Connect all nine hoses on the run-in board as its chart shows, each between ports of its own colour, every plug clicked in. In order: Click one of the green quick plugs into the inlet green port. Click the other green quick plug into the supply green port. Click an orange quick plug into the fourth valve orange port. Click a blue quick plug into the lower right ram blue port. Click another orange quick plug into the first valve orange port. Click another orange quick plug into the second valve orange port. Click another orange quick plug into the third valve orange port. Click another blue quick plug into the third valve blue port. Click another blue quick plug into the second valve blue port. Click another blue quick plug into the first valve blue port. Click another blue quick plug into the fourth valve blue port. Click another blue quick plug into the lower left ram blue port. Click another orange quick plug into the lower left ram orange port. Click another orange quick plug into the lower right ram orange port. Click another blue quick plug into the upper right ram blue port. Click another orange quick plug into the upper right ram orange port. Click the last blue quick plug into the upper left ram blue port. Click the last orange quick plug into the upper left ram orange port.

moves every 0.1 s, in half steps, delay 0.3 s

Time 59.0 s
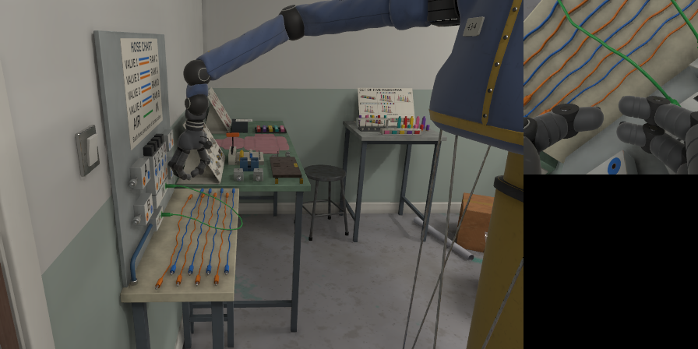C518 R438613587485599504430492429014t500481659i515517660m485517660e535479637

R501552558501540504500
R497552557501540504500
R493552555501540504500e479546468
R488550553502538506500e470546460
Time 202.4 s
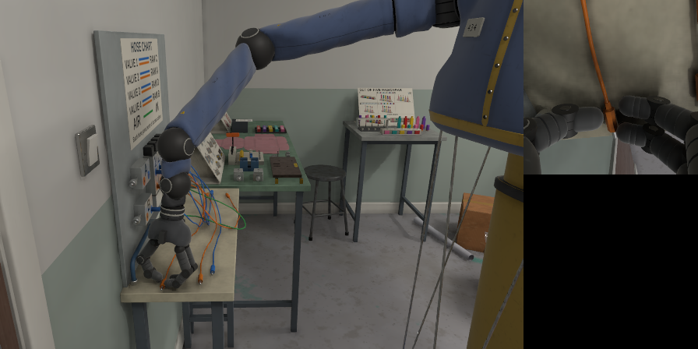C518 R439647474486598486596510475014t500481658i515517659m485517660e502501563

Rt500505500
Ri500497501m500496500
Rt500498500i500497501m500495500
Ri500497501m500500501
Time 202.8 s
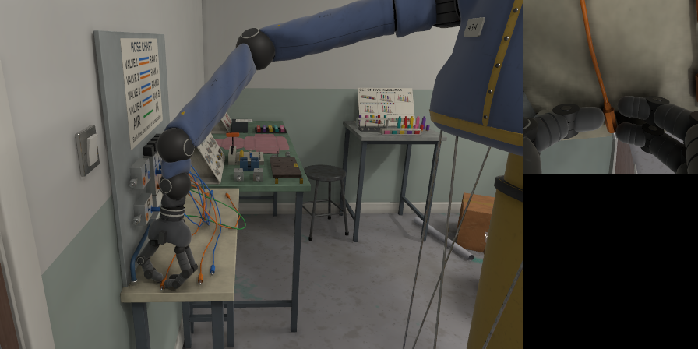C518 R439647474486598486596510475008t500484658i515514659m485515660e502501563

Ri500497501m500501500
Ri500497501
Ri500497502
Rt500501500i500502501m500499500
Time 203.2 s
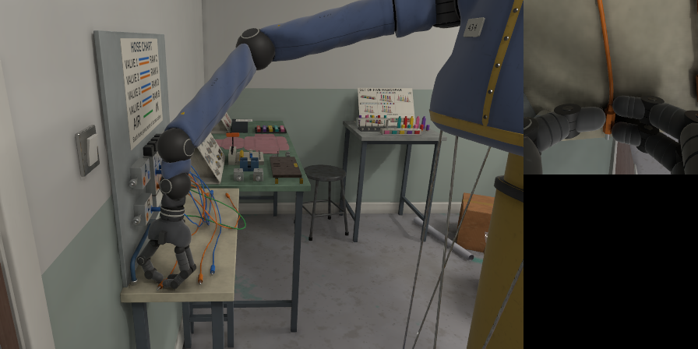C518 R439647474486598486596510475007t500482658i515510658m485513660e502501563

Rt500508497i500498499m500494498
Rt500514493i500493496m500489495
Rt500517490i500489494m500486493
R504502499t500517490i500487493m500486492
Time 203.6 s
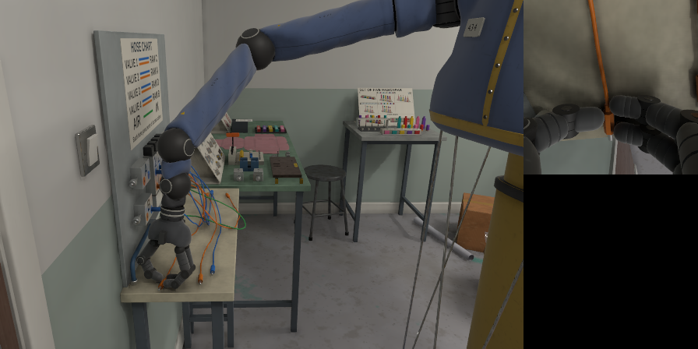C518 R439647474486598486596510475005t500483658i515509659m485513660e502501563

R506494498
R507484499t500517490
R504476499t500516490m500486492
R502472499t500513493i500489494m500488494
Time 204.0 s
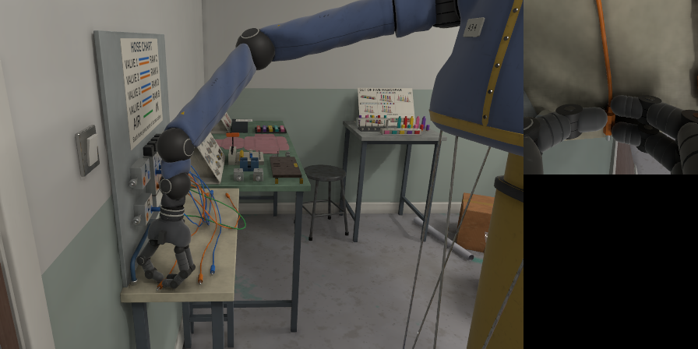C518 R439647474486598486596510476003t500485658i515509660m485512660e502501564

R500470497e498492494
R502468499
R503478497i500489494
hold
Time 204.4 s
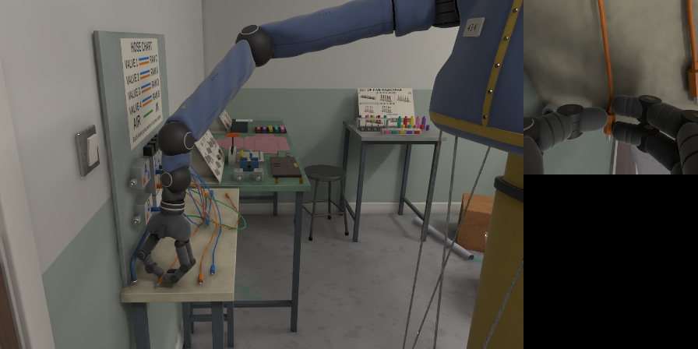C518 R439642474486598486596511475003t500486658i515510660m485513661e501499565

hold
hold
hold
R504496502500504500500
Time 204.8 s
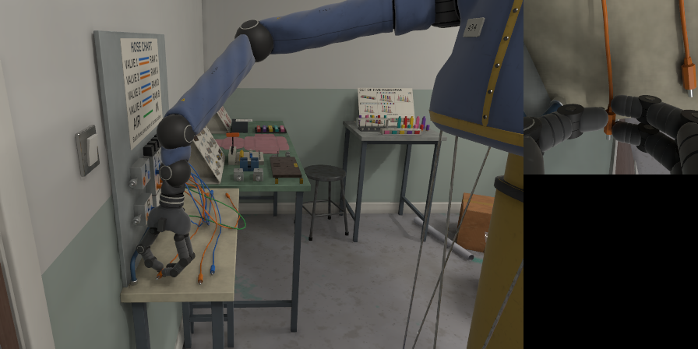C518 R439639474486598486596511475003t500486659i515510660m485513661e501495566

R508490507500510500500
R511482514500520500500
R513474520502528499500
R513468528500534497500t500514492i500488493m500487493
R511464530500538497500t500515490i500487492m500486492
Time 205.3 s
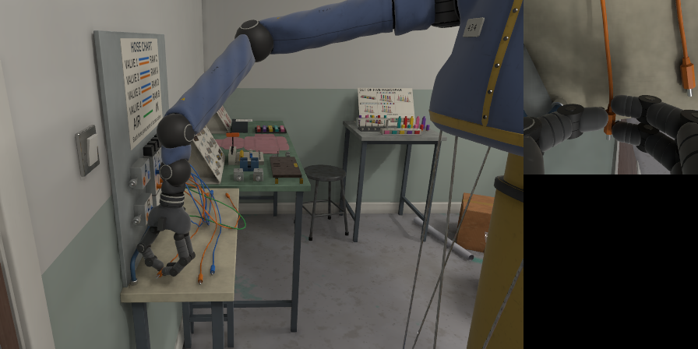C518 R439638475485598486596510472003t500486659i515510660m485513661e501495567

R508464532500540497500t500517489i500485491m500484491
R507464531500540497500t500518488m500483490
R502462532499540498500e506498523
R502462532499540498500i500484490
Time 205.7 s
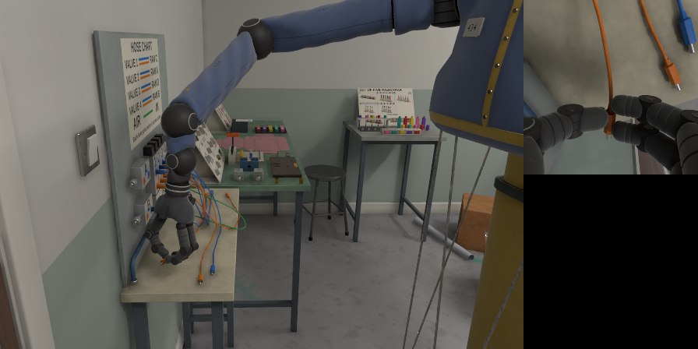C518 R441632481483598489586509451003t500486659i515510661m485513661e502494574

R502462532500540497500
R503464533500540497500
R503462533500538497500
R502462532499540498500
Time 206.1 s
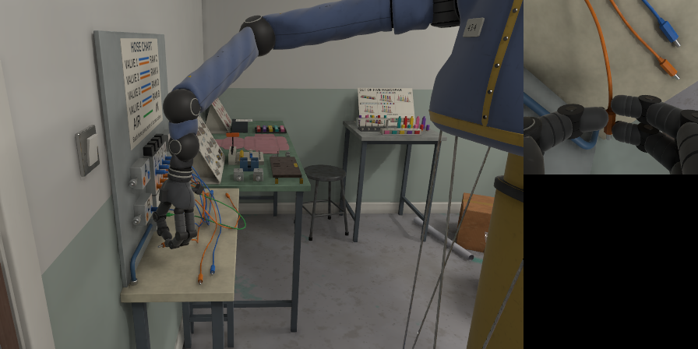C518 R441623489482598494566507425003t500486659i515510661m485513661e504491582

R502464532499540498500
R501466530499540498500
R500478528500540497500e503502507
R497492525500538497500
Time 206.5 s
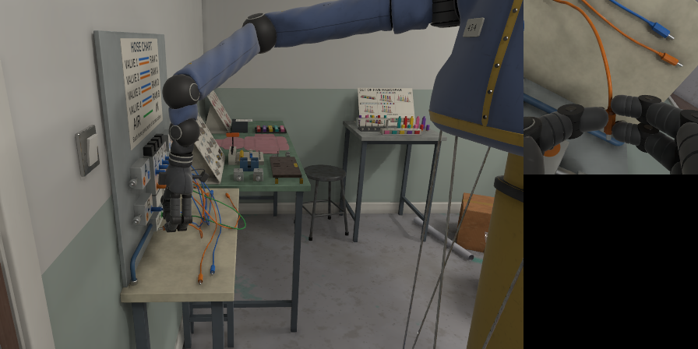C518 R441616496482598497545506411003t500486659i515510661m485513661e505489586

R491506517500532500500
R484514513500526500500
R481514505500518500500t500517489i500485491m500484491
R480508501500510500500t500513492i500488493m500487493
